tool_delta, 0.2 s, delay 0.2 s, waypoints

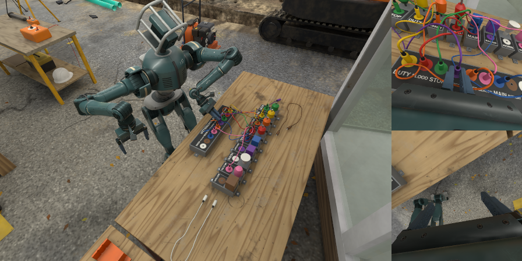R -311 753 611, 0 100 0, -76 0 -65, 110. L 100 903 922, 68 61 -41, -52 1 -86, 13. Base. Camera 988, -3 74 67, 100 4 0

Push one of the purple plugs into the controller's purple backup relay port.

R500500499 L508509507500499501487
